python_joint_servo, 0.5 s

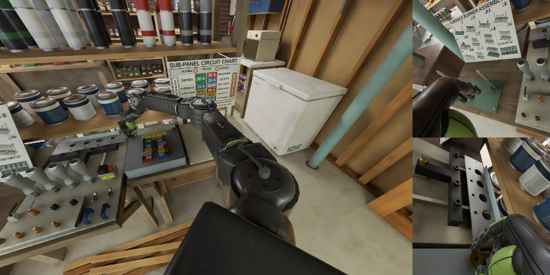R joints 84 46 -83 54 94 -53 -13, 663 -369 914, 0 3 -100, 96 29 1, 4, tips 5 34 125, 25 60 126, 6 45 70, -10 42 62, -22 41 56. L joints 102 30 -68 85 67 -96 49, 574 137 1146, 0 0 -100, -100 0 0, 96, tips 15 12 123, 21 -106 124, 4 -106 125, -13 -107 122, -28 -104 102. Torso joints 379. Base. Head -61 40. Camera 65 -76 1357, 37 -67 -64, -88 -48 0
right.servo_j([1.465, 0.809, -1.451, 0.938, 1.644, -0.924, -0.218])
right.gripper.move(0.004)
right.move_thumb(0.005, 0.034, 0.125)
right.move_index(0.025, 0.060, 0.126)
right.move_middle(0.006, 0.045, 0.070)
right.move_ring(-0.010, 0.042, 0.062)
right.move_little(-0.022, 0.041, 0.056)
left.servo_j([1.775, 0.527, -1.190, 1.480, 1.178, -1.673, 0.861])
left.gripper.move(0.096)
left.move_thumb(0.015, 0.012, 0.123)
left.move_index(0.021, -0.106, 0.124)
left.move_middle(0.004, -0.106, 0.125)
left.move_ring(-0.013, -0.107, 0.122)
left.move_little(-0.028, -0.104, 0.102)
torso.move(0.379)
base.move(0.000, 0.000, 0.000)
head.move(-1.066, 0.697)

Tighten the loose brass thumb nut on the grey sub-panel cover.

right.servo_j([1.465, 0.810, -1.453, 0.941, 1.642, -0.924, -0.215])
right.gripper.move(0.000)
right.move_thumb(0.020, 0.047, 0.119)
right.move_index(0.018, 0.048, 0.121)
right.move_middle(0.006, 0.045, 0.069)
left.servo_j([1.775, 0.528, -1.190, 1.481, 1.178, -1.673, 0.861])
